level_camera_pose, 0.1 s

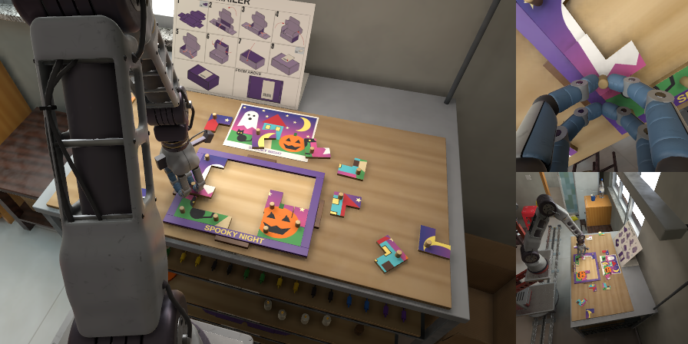R -180 749 557, 1 100 -4, 63 -4 -78, 7, tips 18 -10 146, 18 13 146, -18 6 144, -18 -6 144. Base. Camera 1677, -1 78 63, 100 1 0
R455687389501600496563496422007t500500500i500500500m500500500r500500500 B500500500

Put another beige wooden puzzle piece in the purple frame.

R455689389502600501563499422000t500509496i500486495m500493497r500507497
